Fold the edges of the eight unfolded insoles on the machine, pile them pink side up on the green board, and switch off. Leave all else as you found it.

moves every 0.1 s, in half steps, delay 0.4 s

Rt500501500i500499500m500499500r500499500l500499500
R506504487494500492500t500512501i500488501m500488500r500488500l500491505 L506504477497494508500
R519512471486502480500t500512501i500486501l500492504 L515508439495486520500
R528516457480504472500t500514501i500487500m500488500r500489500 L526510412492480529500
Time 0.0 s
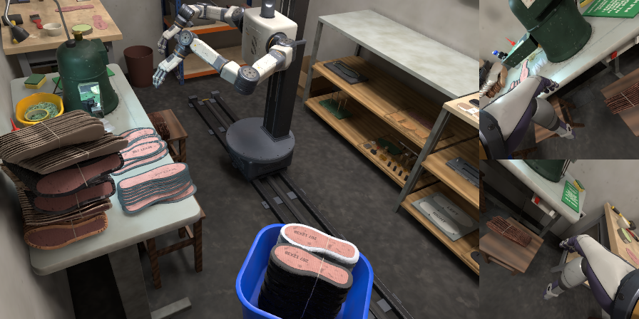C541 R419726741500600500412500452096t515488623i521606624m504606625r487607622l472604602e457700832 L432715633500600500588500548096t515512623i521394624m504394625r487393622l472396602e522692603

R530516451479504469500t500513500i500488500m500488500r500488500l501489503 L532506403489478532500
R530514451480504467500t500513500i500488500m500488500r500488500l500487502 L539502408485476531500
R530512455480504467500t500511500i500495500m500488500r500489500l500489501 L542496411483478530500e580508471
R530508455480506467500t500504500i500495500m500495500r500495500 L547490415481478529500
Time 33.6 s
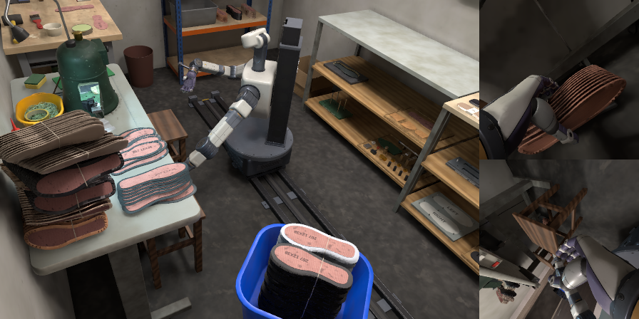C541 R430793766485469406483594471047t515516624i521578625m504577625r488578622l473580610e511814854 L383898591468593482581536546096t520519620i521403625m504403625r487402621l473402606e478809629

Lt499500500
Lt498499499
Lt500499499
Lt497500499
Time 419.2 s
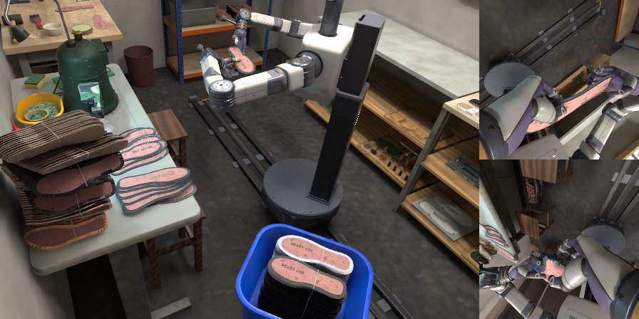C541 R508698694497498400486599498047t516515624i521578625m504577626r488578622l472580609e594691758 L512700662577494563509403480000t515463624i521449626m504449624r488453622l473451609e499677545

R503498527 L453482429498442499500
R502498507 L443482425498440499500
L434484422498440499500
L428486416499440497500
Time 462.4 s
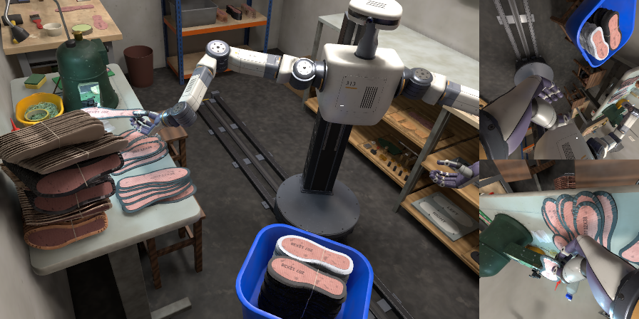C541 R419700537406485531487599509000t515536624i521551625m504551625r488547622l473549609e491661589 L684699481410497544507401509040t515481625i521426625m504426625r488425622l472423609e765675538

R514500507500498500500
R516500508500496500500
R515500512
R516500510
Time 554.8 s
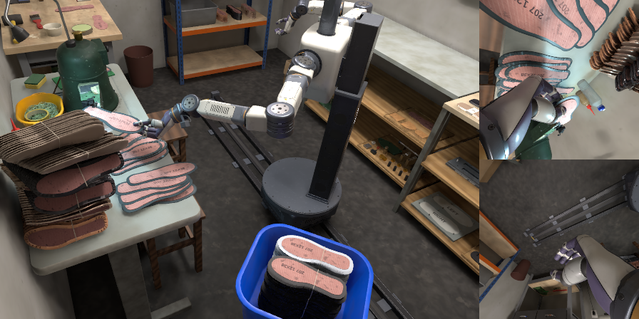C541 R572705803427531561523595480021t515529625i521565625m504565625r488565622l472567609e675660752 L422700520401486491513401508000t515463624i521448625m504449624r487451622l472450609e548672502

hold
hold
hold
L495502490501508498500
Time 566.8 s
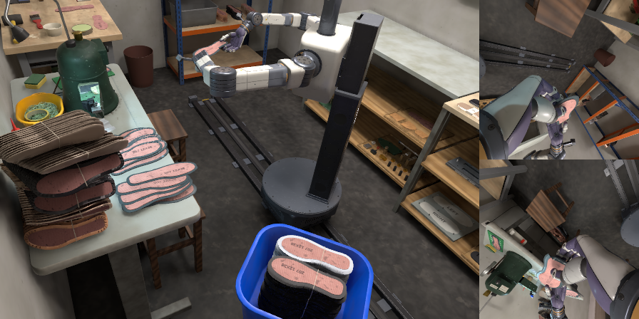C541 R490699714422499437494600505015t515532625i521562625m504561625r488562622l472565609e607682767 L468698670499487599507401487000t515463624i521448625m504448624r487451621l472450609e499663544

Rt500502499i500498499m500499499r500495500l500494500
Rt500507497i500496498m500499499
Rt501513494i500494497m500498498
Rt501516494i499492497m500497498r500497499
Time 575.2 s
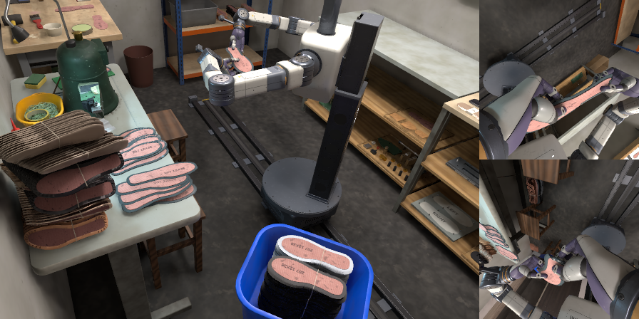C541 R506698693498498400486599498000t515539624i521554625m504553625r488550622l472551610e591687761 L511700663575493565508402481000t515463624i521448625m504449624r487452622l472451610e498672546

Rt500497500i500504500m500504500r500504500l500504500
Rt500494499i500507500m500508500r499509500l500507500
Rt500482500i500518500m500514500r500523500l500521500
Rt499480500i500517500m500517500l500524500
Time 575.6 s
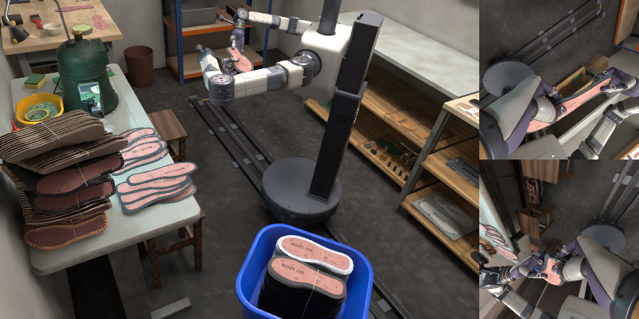C541 R506698693498498400486599498001t516538625i521555626m504553625r487550622l472551610e591687761 L511700663575493565508402480000t515463624i521448625m504449624r487452622l472451610e498672546

Ri500514500m500514501
Rt500494500m500510501r500508499l501509499
hold
Rr500503500
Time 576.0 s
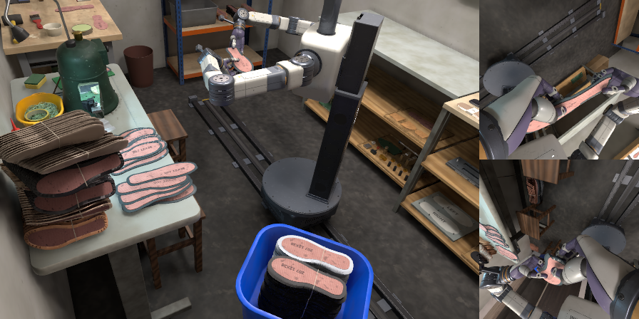C541 R506698693498498400486599498025t516526625i521568626m504564625r487566622l472567610e591687761 L511700663575493565508402480000t515463624i521448625m504449624r487453622l472451610e498672546

Lt500489496
hold
hold
hold
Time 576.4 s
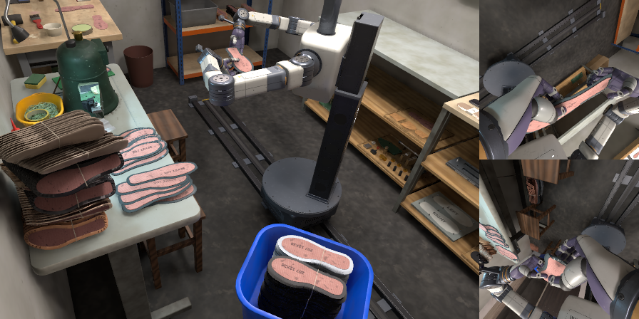C541 R506698693498498400486599498046t515516625i521577626m504577626r487578621l473580609e591687761 L511700663575493565508402481000t515463624i521448625m504449624r487453622l472451610e498672546

hold
R500500506
R499502527
R501502547
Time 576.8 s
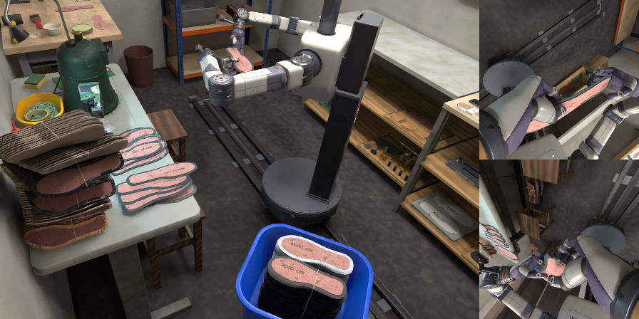C541 R506698693498498400486599498046t515516625i521577626m504577626r487578622l473580609e591687761 L511700663575493565508402481000t515463624i521448625m504449624r487452622l472451610e498672546

R501502558
R503500558 L496498492500494500500
R500500559 L481490470500472500500
R501500551 L466484446500452500500e552476412
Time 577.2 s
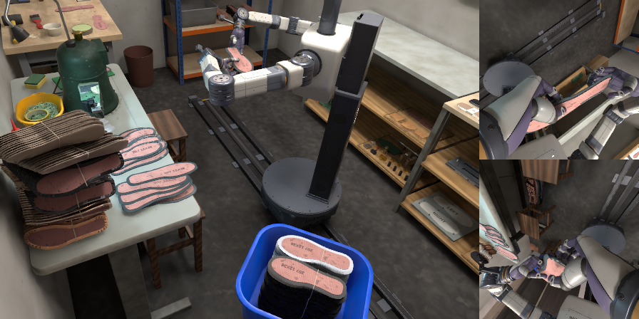C541 R506698696498498400486599498046t515516625i521577626m504577626r487578622l473580609e592687761 L511700663575493565508402480000t515463624i521448625m504449624r487452622l472451610e498672546

R501500528 L453480429500442500500
R501500509 L444482423499440497500
R500500500 L435484420499440497500
L427486417498440499500
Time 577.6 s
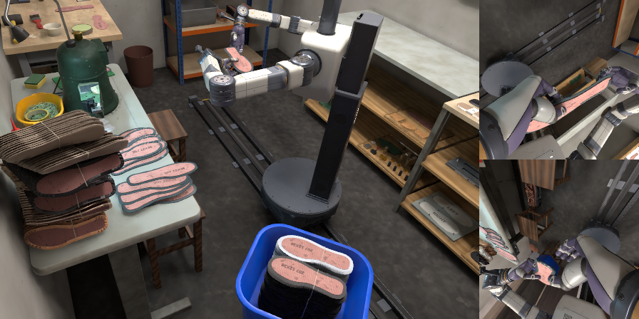C541 R506698708498498400486599498046t515516625i521577626m504577626r487578622l473580609e593687762 L508699660567494574511402482000t515463624i521448625m504449624r487452622l472451610e503670537

L420488413498442499500
L418490408499442497500
L413490404501444498500
L413492402500444500500t500489497r501503498
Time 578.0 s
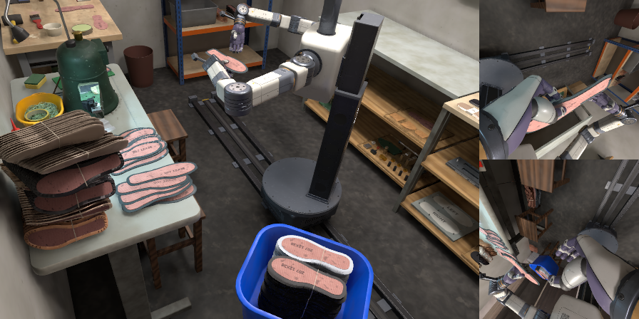C541 R506698710498498400486599498046t515516625i521577626m504577626r487578622l473580609e594686762 L495696645531494595516402488000t515463624i521448625m504449624r487452622l472451610e519667519

L412494400498446499500
L414496400499448497500
L416498401501450498500e539506484
L416498401500450500500i500509497r500501499e532506486
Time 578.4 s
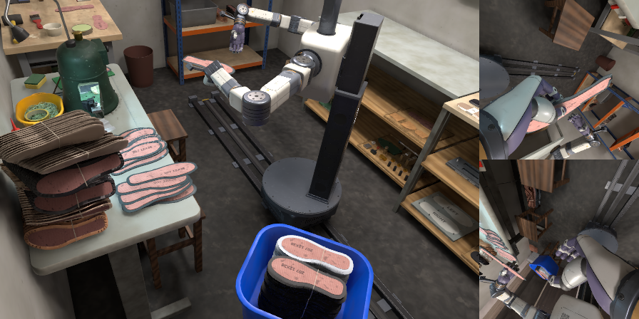C541 R506698710498498400486599498046t515516625i521577626m504577626r487578622l473580609e594686762 L477694627493494600518402495000t515463624i521448625m504449624r487453622l472451610e533668509

L417498397500450500500e527504490
L419498398501450498500e519500494
L422502396501452498500e511500498
L422502396501452498500e504500499
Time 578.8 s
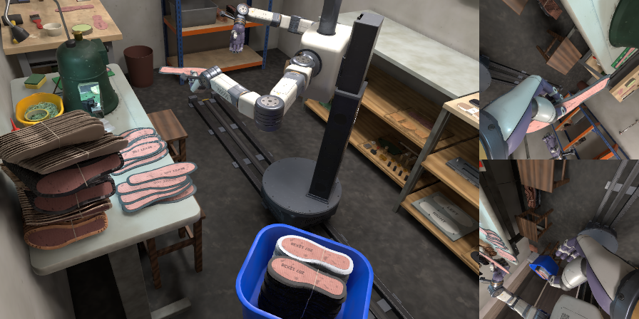C541 R506698710498498400486599498046t515516625i521577626m504577626r487578622l473580609e593687762 L461693609462495592518402502000t515463624i521448625m504449624r488453621l472451610e540668506

L422504395501452498500e497500501
L425506393501452498500e490500505
L427506394501452498500e485500507
L427506392500450500500e478498509
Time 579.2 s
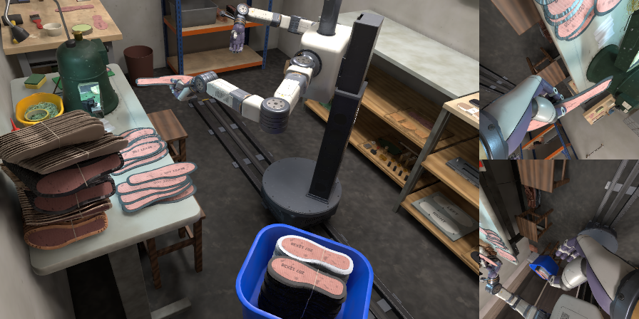C541 R506698710498498400486599498046t515516625i521577626m504577626r487578622l473580609e593687762 L441693585431495572515402508000t515464625i522448626m504449624r487452621l472451610e544668504

L427508392500448500500e470498513
L430510391501448498500
L430512391501446498500
L430512391501446498500
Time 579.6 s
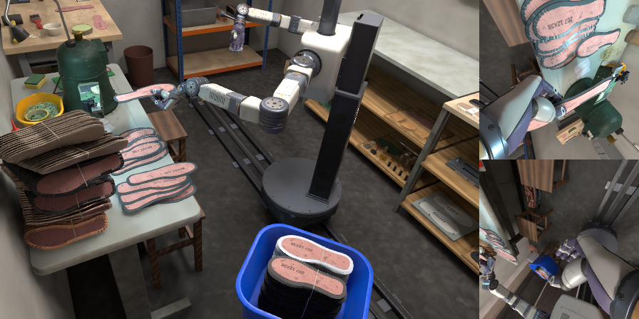C541 R506698710498498400486599498046t515516625i521577626m504577626r487578622l473580609e593687762 L425694562411495545511401511000t515464625i522449626m504449624r487452621l472451610e541668505

L430514391501444498500
L441514403501448498500
L465508443500466500500
L488504481
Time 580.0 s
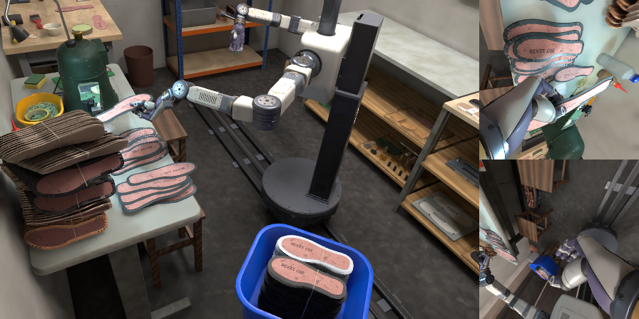C541 R506698710498498400486599498046t515516625i521577626m504577626r487578622l473580609e593687762 L413696542401496516507401514000t515464625i522449626m504449624r487452621l472451610e535668508

hold
hold
L499500502
hold
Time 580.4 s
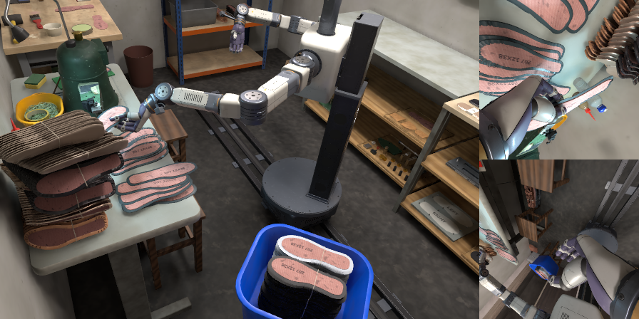C541 R506698710498498400486599498046t515516625i521577626m504577626r487578622l473580609e593687762 L401698522402496483501401515000t515464625i522449626m504449624r487452621l472451610e525668514

hold
L499500504
hold
hold
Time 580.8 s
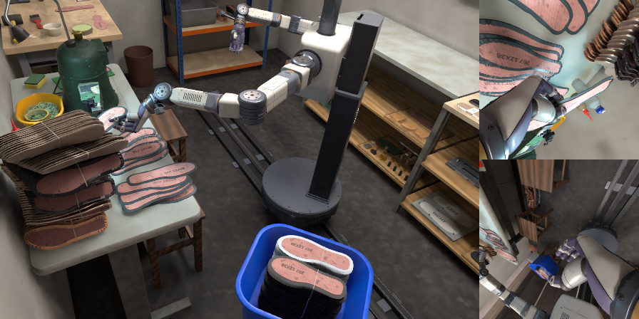C541 R506698710498498400486599498046t515516625i521577626m504577626r487578622l473580609e593687762 L401698522402496482501401515000t515464625i522449626m504449624r487452621l472451610e525668514

hold
hold
hold
hold
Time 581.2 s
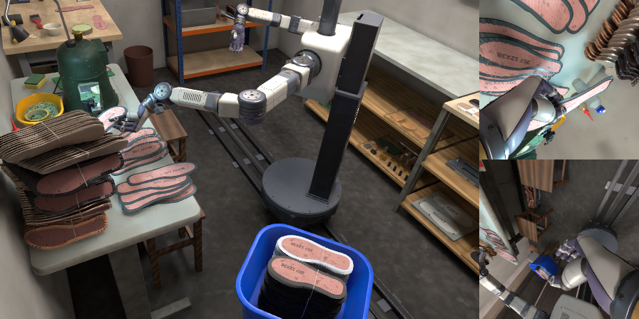C541 R506698710498498400486599498046t515516625i521577626m504577626r487578622l473580609e593687762 L401698523402496482501401515000t515464625i522449626m504449624r487452621l472451610e525668514

hold
hold
Lt500489496i498510496r501502500
L496500499
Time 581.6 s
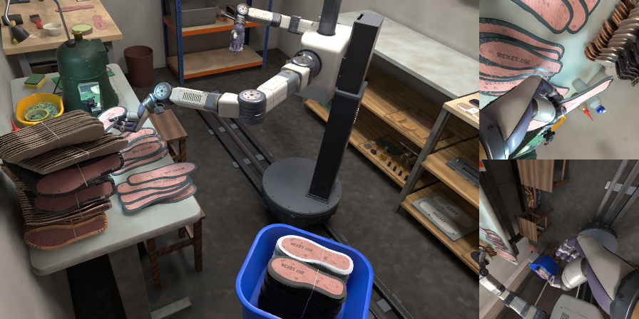C541 R506698710498498400486599498046t515516625i521577626m504577626r487578622l473580609e593687762 L401698523402496482501401515000t515464625i522449626m504449624r487452621l472451610e525668514

L478500490501498503500e484494509
L456500480501496503500e469494523
L443502476502496505500e457496534
L440504473502494505500e453500539
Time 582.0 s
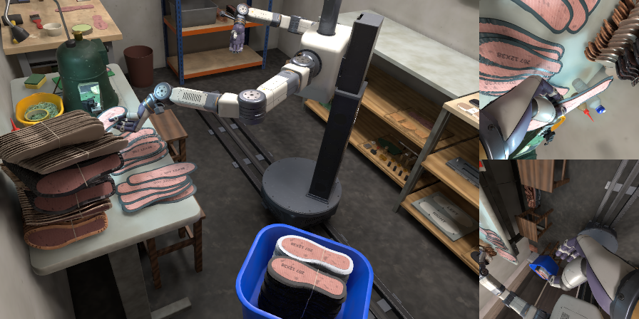C541 R506698710498498400486599498046t515516625i521577626m504577626r487578622l473580609e593687762 L401698523402496482501401515000t515464624i521449626m504449624r487452622l472451610e524668514

L440502473502494505500e451502544
L443500476501492503500e446502551
L450500485501488503500e449502554
L458500492499486502500
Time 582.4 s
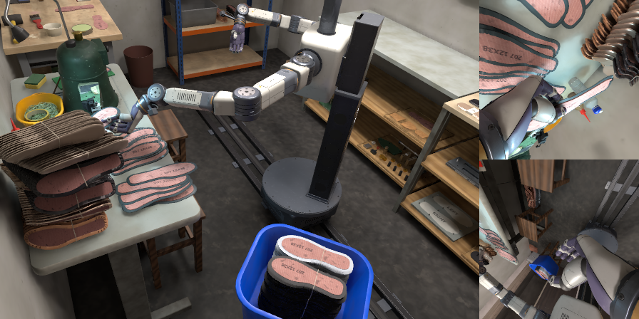C541 R506698710498498400486599498046t515516625i521577626m504577626r487578622l473580609e594686762 L394698519402494481503401514000t515464624i521449626m504449624r488452622l472451610e519667518

L465500496500484500500
L470500496500484500500
L482500509500484500500
L495502520500486500500
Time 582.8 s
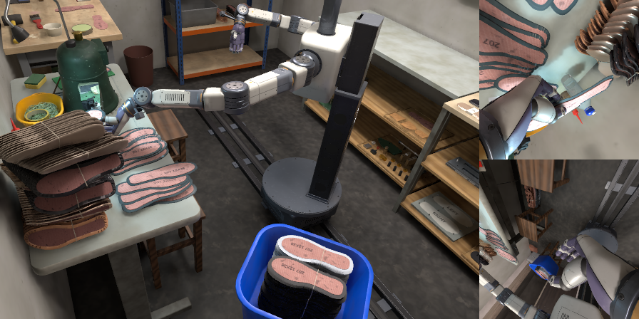C541 R506698710498498400486599498046t515516625i521577626m504577626r487578622l473580609e593687762 L382698514404492475505401513000t515464624i521449626m504449624r488452622l472451610e509668528

L503502522500488500500
L504504514500492500500
L502504511500494500500
L503504510500494500500
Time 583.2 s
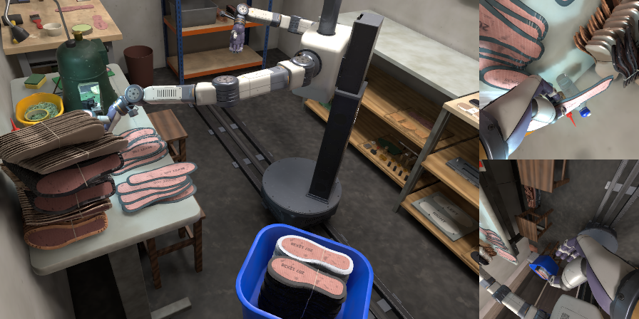C541 R506698710498498400486599498046t515516625i521577626m504577626r487578622l473580609e593687762 L376699514407492464503401513000t515464624i521449626m504449624r488452622l472451610e501668540

L504502514500492500500
L505500517500490500500
L506500519500488500500
L505500521500488500500
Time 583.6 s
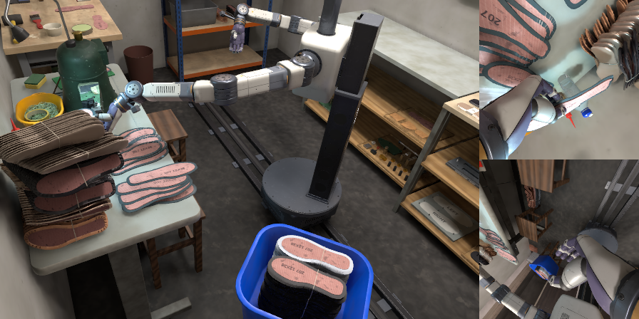C541 R506698710498498400486599498046t515516625i521577626m504577626r487578622l473580609e593687762 L377699517409492459503401513000t515464624i521449626m504449624r488452622l472451610e500668541

L505500521500488500500
L506500519500488500500
L509500516500490500500
L511500512
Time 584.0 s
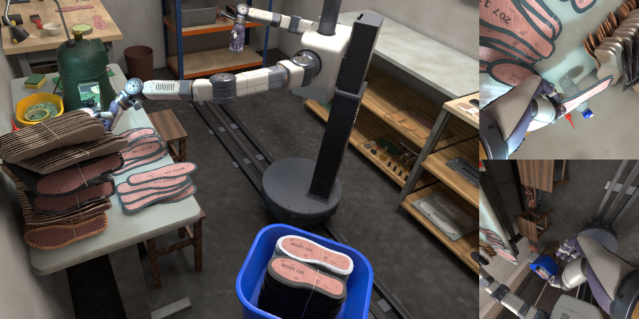C541 R506698710498498400486599498046t515516625i521577626m504577626r487578622l473580609e593687762 L378699520413492452502401514000t515464624i521449626m504449624r488452622l472451610e499668544

L515500501
L514500496
L513500494
L511500493500504500500
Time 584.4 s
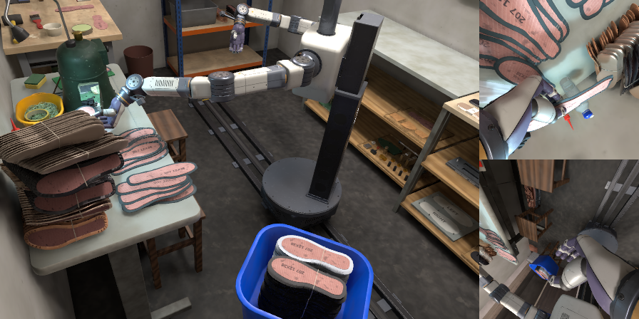C541 R506698710498498400486599498046t515516625i521577626m504577626r487578622l473580609e593687762 L380699523416492446501401514000t515464624i520449626m504449624r488452622l472451610e498668546

L506500496500514500500
L500500494500522500500
L496500492500526500500
L494500494500528500500
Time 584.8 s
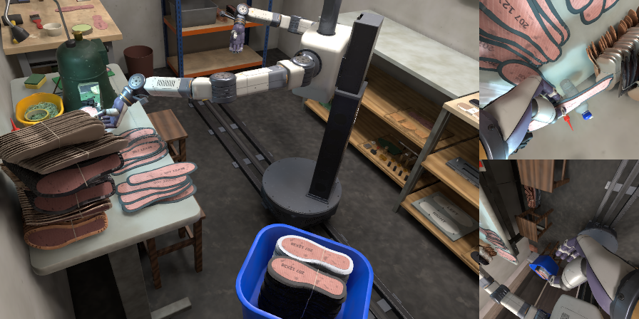C541 R506698710498498400486599498046t515516625i521577626m504577626r487578622l473580609e593687762 L382699523416492446501401514000t514464624i520449626m504449624r488452622l472451610e500667542

L493500495500530500500
L494500498500528500500
L498500499500526500500
L499500502500522500500
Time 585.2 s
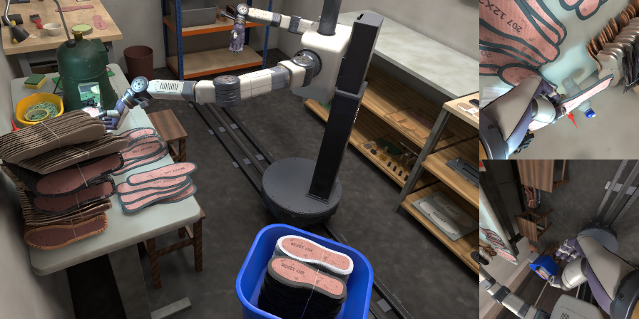C541 R506698710498498400486599498046t515516625i521577626m504577626r487578622l473580609e593687762 L382699522409492459503401513000t514464624i520449625m504449624r488452622l472451610e504667535

L503500503500520500500
L505500504500518500500
L508500507500516500500
L507498509500514500500
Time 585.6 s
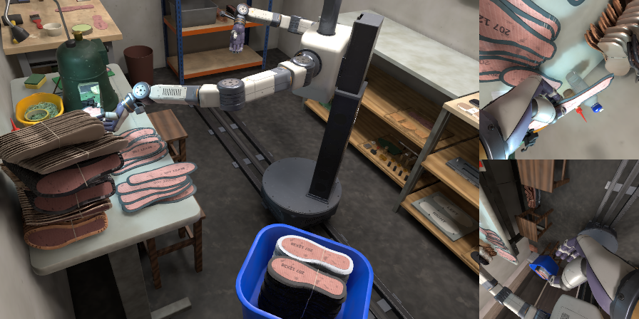C541 R506698710498498400486599498046t515516625i521577626m504577626r487578622l473580609e593687762 L381700522403492476505401513000t514464624i520449625m504449624r488452622l472451610e508668530

L509500512500510500500
L510500514500508500500
L511500518500508500500
L510498514499510502500
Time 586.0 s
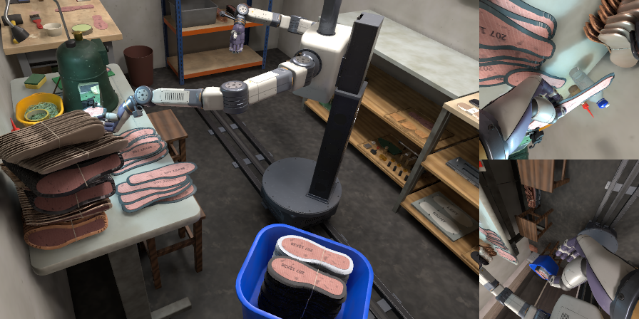C541 R506698710498498400486599498046t515516625i521577626m504577626r487578622l473580609e593687762 L382700524401492488506401512000t514464624i520449625m504449624r488452622l472451610e511668527

L507498515499512502500
L505498517500514500500
L502498520500516500500
L502500513500518500500
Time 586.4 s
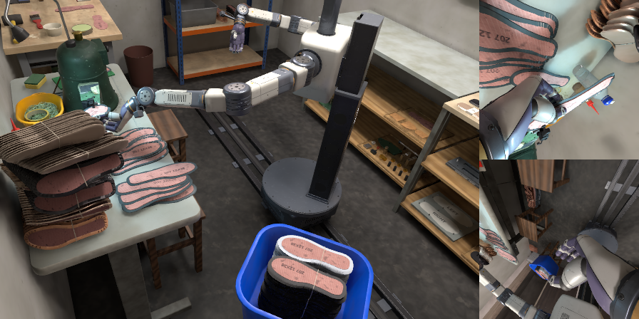C541 R506698710498498400486599498046t515516625i521577626m504577626r487578622l473580609e593687762 L384700526401492493507401512000t515464624i520449625m504449624r488452622l472451610e512668525

L502500513500518500500
L502500507500516500500
L501500504500514500500
L499500502500514500500
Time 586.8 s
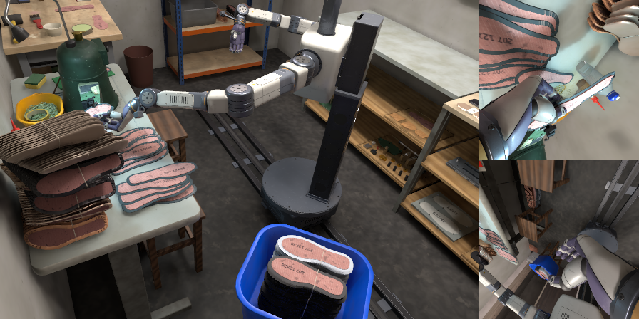C541 R506698710498498400486599498046t515516625i521577626m504577626r487578622l473580609e593687762 L385699530400492503509401511000t515464624i520449625m504449624r488452622l472451610e515668523

L499500502500514500500
L501500503500514500500
L501500503500514500500
L501500504500514500500
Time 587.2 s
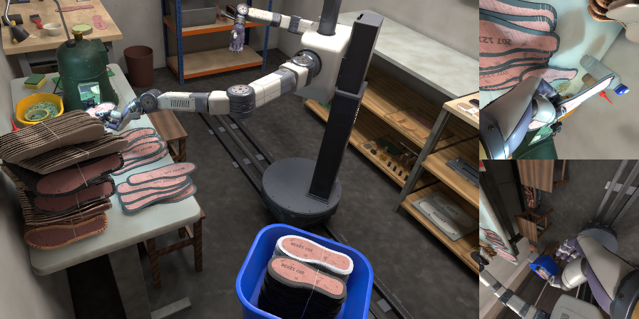C541 R506698710498498400486599498046t515516625i521577626m504577626r487578622l473580609e593687762 L385699531401492513509401510000t515464624i520449625m504449624r488452622l472451610e515668522

L504500508500514500500i500508497
L506498513500514500500
L510498514500512500500
L511500517500510500500
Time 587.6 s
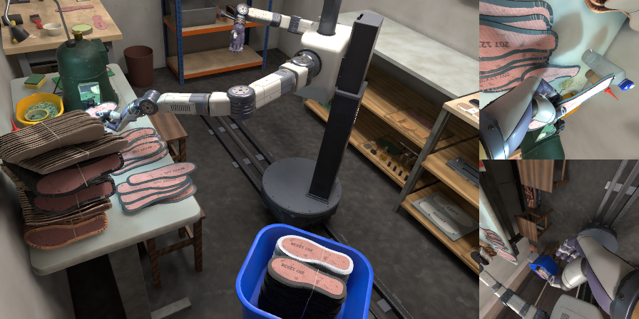C541 R506698710498498400486599498046t515516625i521577626m504577626r487578622l473580609e593687762 L385699532403492522510401509000t515464624i520449625m504449624r488452622l472451610e516669522

L510500514498510499500
L509500516500512500500
L511500512500512500500
L512498515499512502500
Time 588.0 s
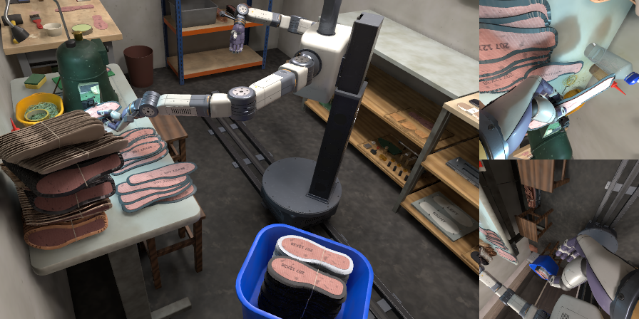C541 R506698710498498400486599498046t515516625i521577626m504577626r487578622l473580609e593687762 L387699535405492531511401507000t515464624i521449626m504449624r488452622l472451610e516669521

L512498513499512502500
L514500513500514500500
L513500511500514500500
L513498511500514500500
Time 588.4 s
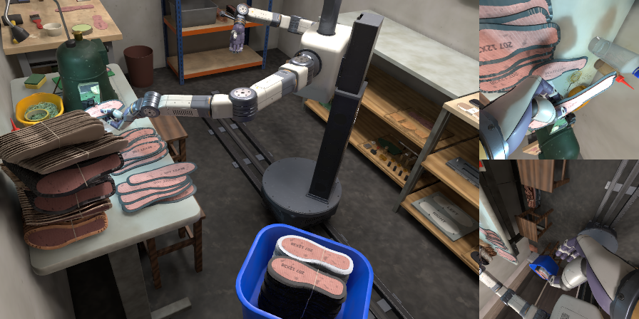C541 R506698710498498400486599498046t515516625i521577626m504577626r487578622l473580609e593687762 L389699538408492539512401507000t515464624i522449626m504449624r488452622l472451610e518670519

L514500509500514500500
L516500508500514500500
L518500508500512500500
L518498508500510500500
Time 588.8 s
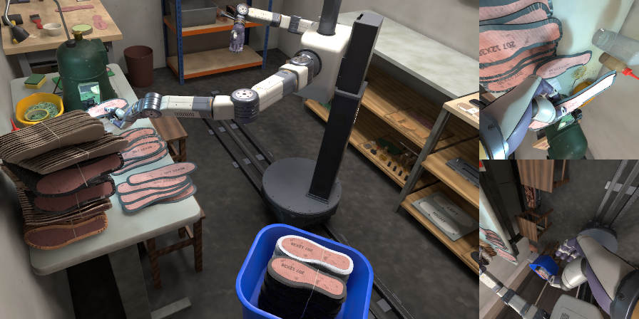C541 R506698710498498400486599498046t515516625i521577626m504577626r487578622l473580609e593687762 L391699541412492546512401506000t515464624i522449626m504449624r488452622l472451610e519670519

L518500508500510500500
L517500506500512500500
L518500504500512500500
L518498504500512500500
